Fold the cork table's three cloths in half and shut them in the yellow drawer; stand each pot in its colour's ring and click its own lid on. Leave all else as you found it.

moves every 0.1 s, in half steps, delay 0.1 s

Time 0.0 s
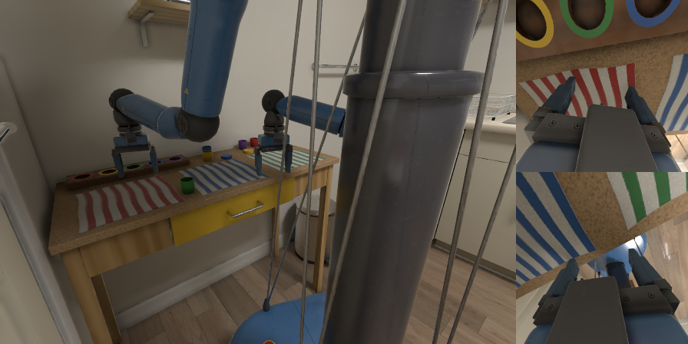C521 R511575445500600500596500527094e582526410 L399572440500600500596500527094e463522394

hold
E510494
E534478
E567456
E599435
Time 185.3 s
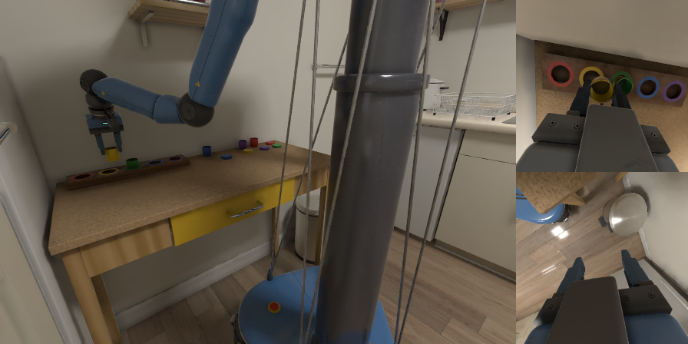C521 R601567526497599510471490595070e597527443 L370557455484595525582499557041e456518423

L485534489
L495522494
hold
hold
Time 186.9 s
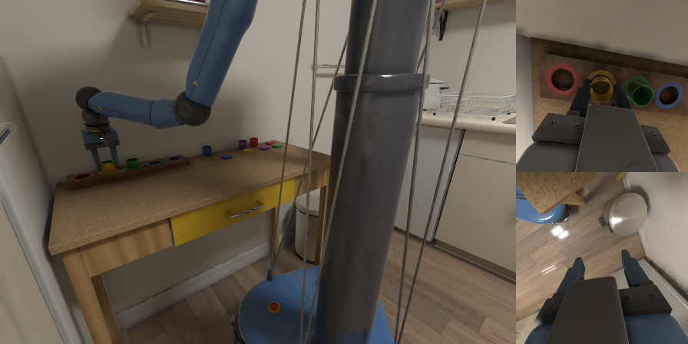C521 R601567526497599510471490595070e597527443 L366568453484595525582499557041e454517422

L500506500
L500504500
L502504501
L503504499
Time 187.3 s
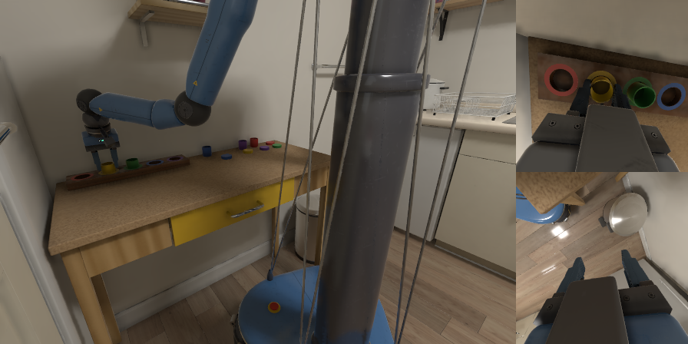C521 R601567526497599510471490595070e597527443 L366569453483595525582499557041e454517422

L501504498
L500506500
L500508500
L500500500
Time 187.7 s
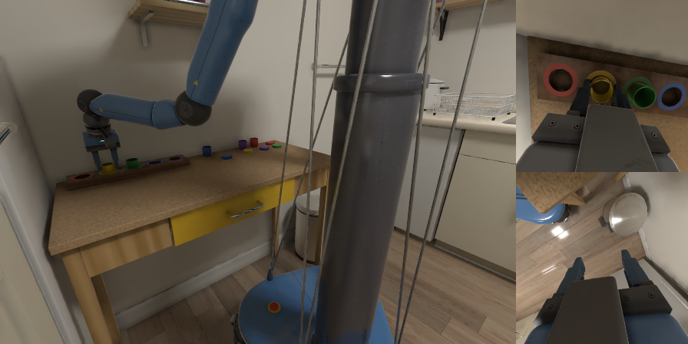C521 R602567526497599510471490595070e597527443 L366569453483595525582500557041e454517422

hold
hold
hold
hold
hold
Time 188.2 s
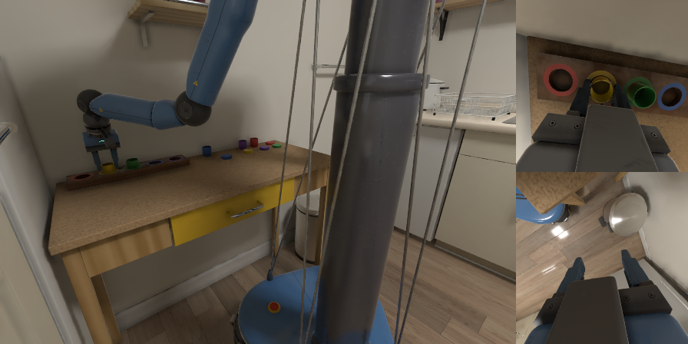C521 R602567526497599510471490595070e597527443 L366569453483595525582500557041e454517422

L500500500500500500515
hold
hold
hold
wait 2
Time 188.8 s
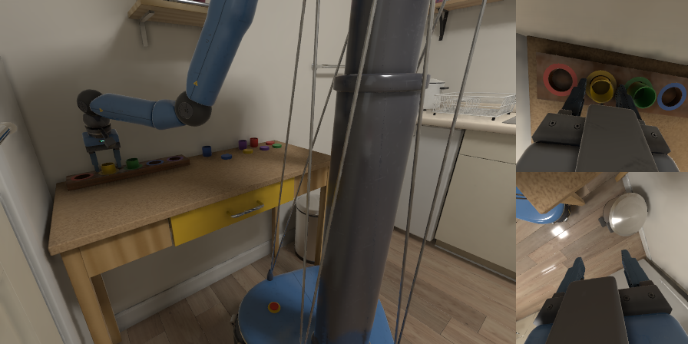C521 R601567526497599510471490595070e597527443 L367569453483595525582500557056e454517422

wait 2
L502482501
L508464502500500500503
L526456512
L545456524498502499500
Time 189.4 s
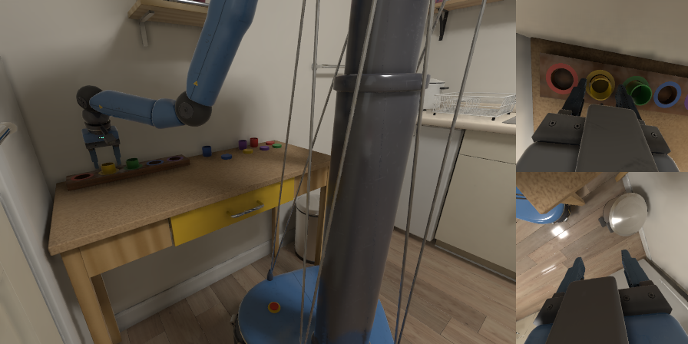C521 R601567526497599510471490595070e597527443 L367566453483595525582500557056e455517422

L559470539
L564486551500500500500
L566496558
L566500558
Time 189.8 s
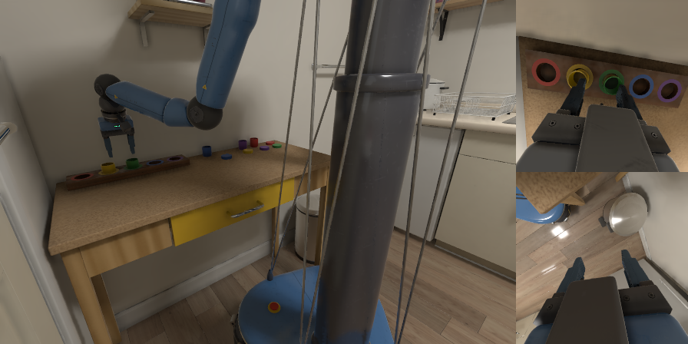C521 R602567526497599510471490595070e597527443 L379559461483596524583500556059e463521423

L566502558
L566502558
L566502558
L564500558
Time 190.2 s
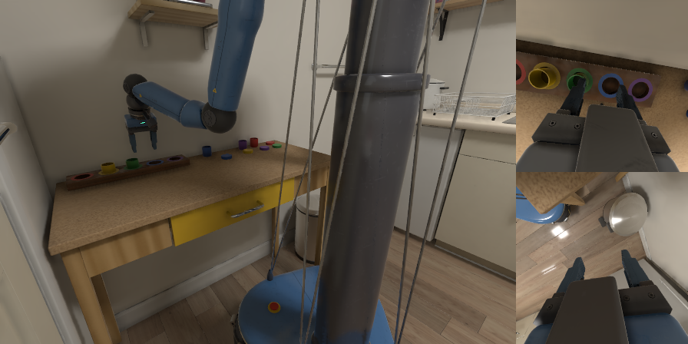C521 R601567526497599510471490595070e597527443 L394559474483596524582500557059e472523425

L564500558
L566502558
L566502558
L564500558
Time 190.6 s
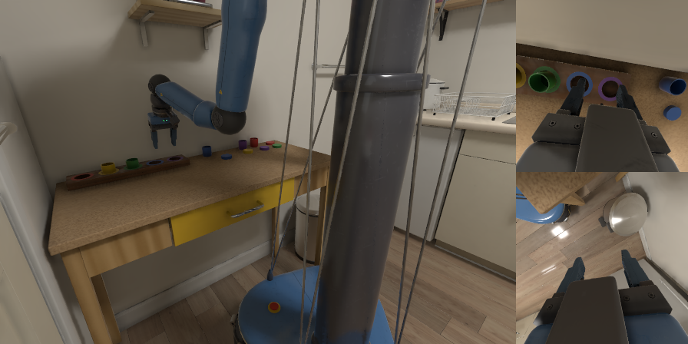C521 R601567526497599510471490595070e597527443 L408559487483596524582500557059e479525425

L565500560
L565502560
L566502558
L564504558
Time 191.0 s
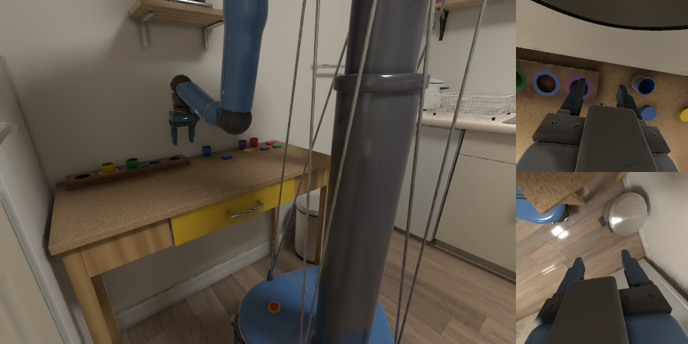C521 R601567526497599510471490595070e597527443 L423560500483596524582500557059e482525427

L561512555
L555524551
L542536540
L528546525
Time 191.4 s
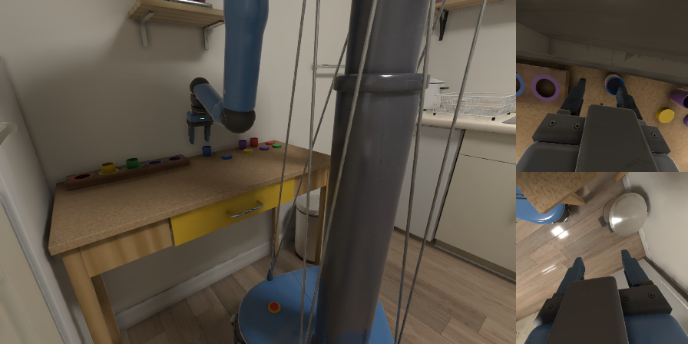C521 R602567526497599510471490595070e597527443 L436563513483596524582500557059e484524431

L515544513
L505534504
L502518501
hold
